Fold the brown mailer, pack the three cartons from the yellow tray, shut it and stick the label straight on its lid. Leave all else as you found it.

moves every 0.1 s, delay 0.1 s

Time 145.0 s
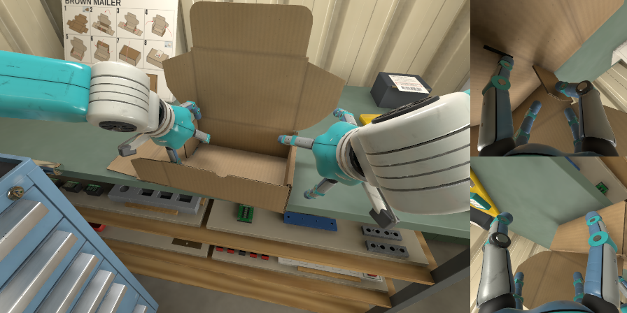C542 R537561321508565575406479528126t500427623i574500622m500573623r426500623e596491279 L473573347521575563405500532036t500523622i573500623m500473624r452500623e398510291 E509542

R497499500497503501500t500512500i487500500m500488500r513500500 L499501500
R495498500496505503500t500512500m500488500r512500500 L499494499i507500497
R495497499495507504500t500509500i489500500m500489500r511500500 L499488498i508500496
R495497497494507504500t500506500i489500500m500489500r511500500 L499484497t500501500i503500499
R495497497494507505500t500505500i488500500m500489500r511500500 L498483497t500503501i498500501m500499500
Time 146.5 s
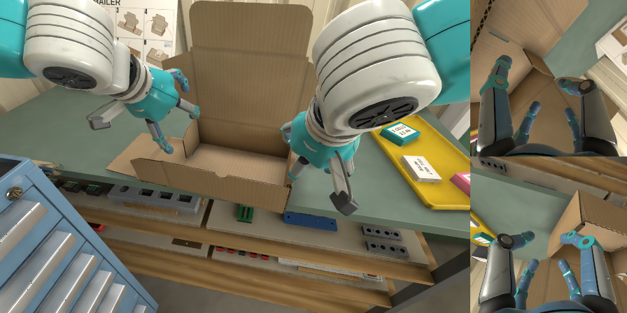C542 R529560319513586549427474564050t500466624i530500623m500530623r470500623e591494280 L469553343521573565405500531042t500528623i575500622m500472623r452500623e389501291 E509542

R495498498494507504500t500503499i497500499m500497499r503500499e496499502 L491486497
R495498499494507504500t500509498i493500498m500493498r507500498 L490487497
R494497499495507505500t500501501i506500502m500506502r494500502 L489487498
R495497498495507505500 L489487498
R495498498494507504500 L489488498e490487498
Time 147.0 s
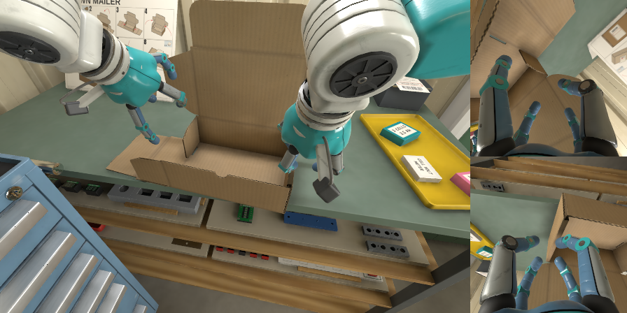C542 R527559318511591540438475574040t500472623i525500622m500525622r475500622e589494280 L464547342521573565405500531042t500528623i575500622m500472623r452500623e384496290 E509542

R495498498494507504500 L489489498
R494498498495507504500 L488488499
R495498498495506504500 L488488498
R495498498495506504500 L489489498
R497498499497504503500 L493493498
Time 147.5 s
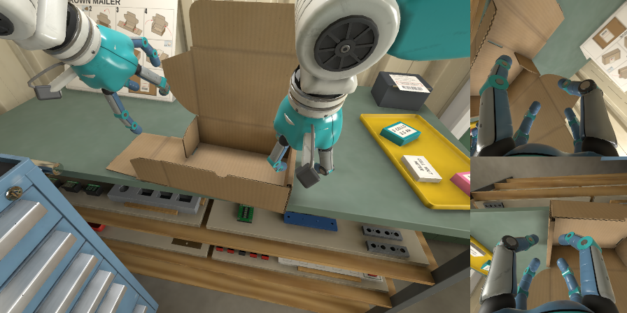C542 R524559317509595529449480584046t500470623i529500623m500529623r471500623e587495280 L458541341522573565405500531042t500528623i575500622m500472623r452500623e378489288 E509542

R499498499
hold
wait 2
L500498499
R500498499 L500497498
R500498498 L500497497
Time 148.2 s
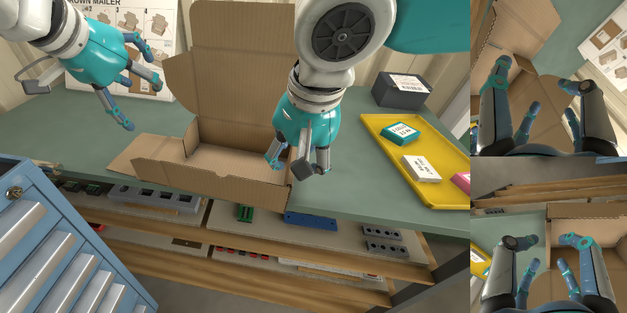C542 R524559317507596527452480585046t500470623i529500623m500529623r471500623e587495280 L457540341522573565405500531042t500528623i575500622m500472623r452500623e377489288 E509542

hold
R500498499
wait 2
R502507505
R504515510
R504519511
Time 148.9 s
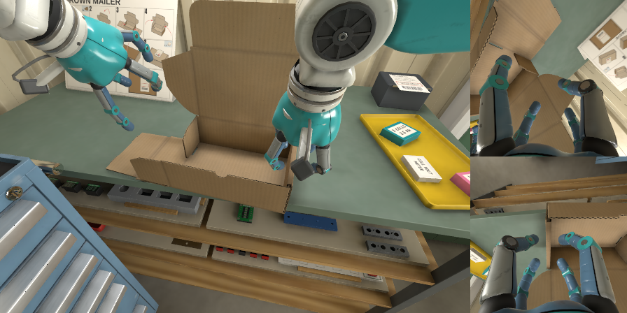C542 R524562319508596527452480585046t500470623i529500623m500529623r471500623e587497280 L457540341521573565405500531042t500528623i575500622m500472623r452500623e377489288 E509542

R503520510
R503521507
R502520504
R501513501
R500503500
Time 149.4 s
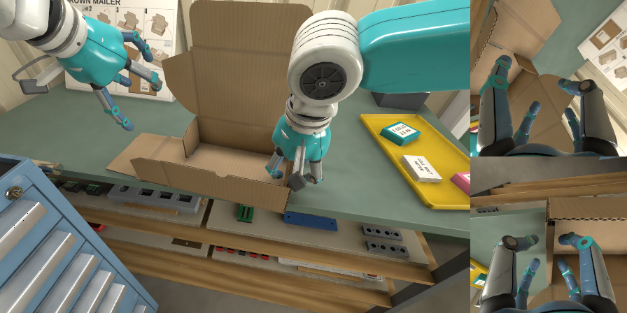C542 R526572323508596526452480585046t500470623i529500623m500529623r471500623e584502278 L457540341521573565405500531042t500528623i575500622m500472623r452500623e377489288 E509542

hold
hold
Rt500505500i496500500m500495500r504500500
Ri495500500r505500500
Rt500506500i495500500m500494500r505500500
Rt500506500i495500500m500494500r505500500
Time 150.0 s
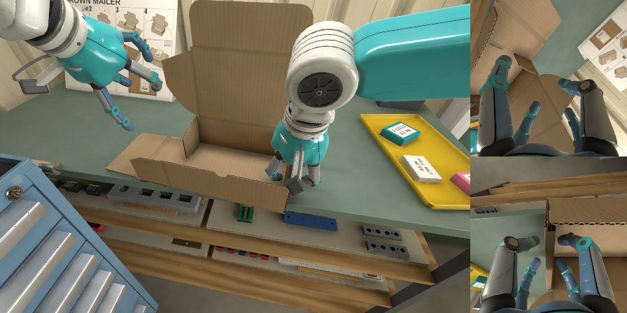C542 R526572323507596527452480585038t500475623i526500623m500525623r474500623e584502278 L457540341521573565405500531042t500528623i575500622m500472623r452500623e377489288 E509542

Rt500505500i495500500m500494500r505500500
Rt500506500i495500500m500494500r505500500
Rt500506500i495500500m500494500r505500500
Rt500506500i495500500m500494500r505500500
Rt500506500i495500500m500494500r506500500
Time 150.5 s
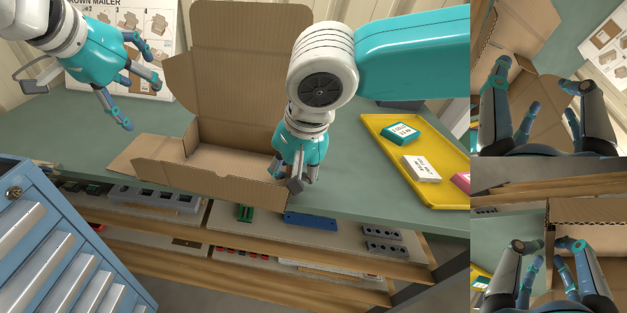C542 R526572323507596527452480585019t500484623i519500623m500517624r481500623e585502278 L457540341521573565405500531042t500528623i575500622m500472623r452500623e377489288 E509542

Rt500506500i494500500m500499500r506500500
Rt500501500i494500500m500500499r506500500
Rt500500499i499500500r506500500
Rt500505497i494500497m500493497r505500497
Rt500512494i485500492m500484493r513500492
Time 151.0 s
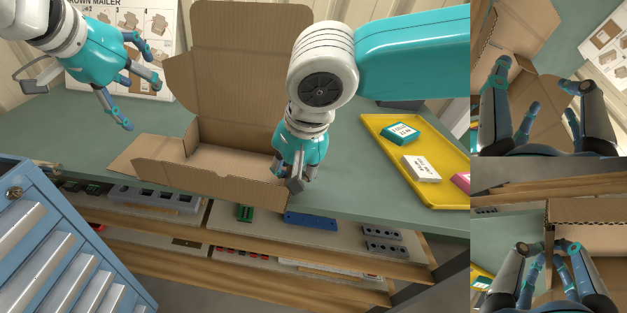C542 R526572323507596527452480585016t500487623i516500624m500516623r487500624e585502278 L457540341521573565405500531042t500528623i575500622m500472623r452500623e377489288 E509542

Rt500517491i477500486m500477488r520500487
Rt500517490i476500485m500476486r521500486
Rt500516491i477500486m500478487
Rr520500487
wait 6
R500498499
R502497499
R512497500500497500500
R523498501500494500500
